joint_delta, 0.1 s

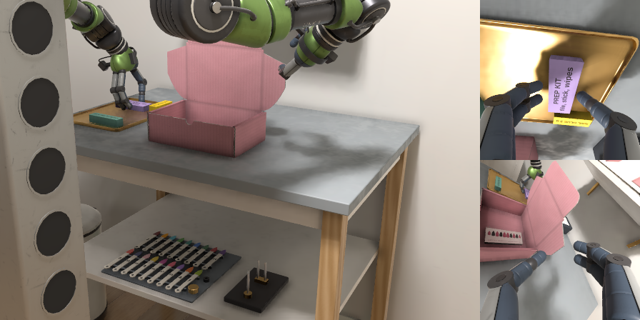R joints 26 -5 101 43 -109 -38, 493 -203 976, 64 69 -35, 66 -26 70, 41, tips 0 -30 145, 12 29 147, -12 29 147. L joints 19 22 49 36 -40 145, 614 326 785, 0 -25 -97, 100 1 0, 52, tips 0 35 145, 12 -34 147, -12 -34 147. Torso joints 742. Base. Camera -609 -677 1170, 83 45 -34, 48 -88 2

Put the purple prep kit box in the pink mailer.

R500500500500500500501t500500500i500500500m500500500 L500501497502502497499t500500500i500499499m500500500 B500500500
